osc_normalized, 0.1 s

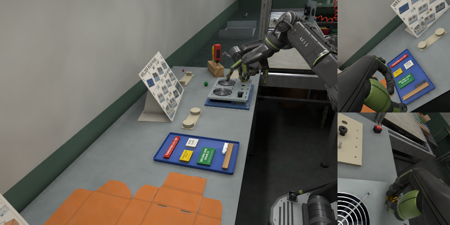R 499 -412 67, -2 -2 -100, -51 -86 3, 10, tips 18 36 123, 25 57 125, 6 63 126, -10 43 56, -22 42 51. L 404 265 329, -1 -1 -100, -100 1 1, 61, tips 14 -6 125, 19 -31 88, 4 -132 119, -9 -33 67, -19 -34 62. Base. Camera 338 1193 690, 35 -81 -47, -93 -36 -7

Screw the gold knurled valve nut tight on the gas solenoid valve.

[0.000, 0.000, 0.000, 0.000, 0.000, 0.000, 0.55, 0.000, -0.046, 0.007, 0.000, 0.039, 0.007, -0.001, 0.038, 0.006, 0.000, -0.013, 0.014, -0.001, -0.002, 0.014, 0.000, 0.000, 0.000, 0.000, 0.000, 0.000, -0.27, 0.000, 0.000, 0.000, 0.000, 0.000, 0.000, 0.000, 0.000, 0.000, 0.000, 0.000, 0.000, 0.000, 0.000, 0.000, 0.000, 0.000, 0.000]
